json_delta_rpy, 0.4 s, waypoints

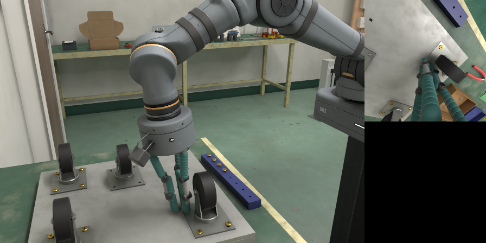R 606 122 826, -14 1 -99, -99 8 14, 14. Base. Camera 754 651 1215, -26 -90 -36, -96 29 -2

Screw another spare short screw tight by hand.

{"arm": {"position": {"x": -2.1, "y": -5.3, "z": 0.0}, "rotation": {"roll": -0.4, "pitch": -0.2, "yaw": -38.4}, "grip": 0.00}, "base": {"forward": 0.0, "left": -0.1, "turn_left": 0.0}}
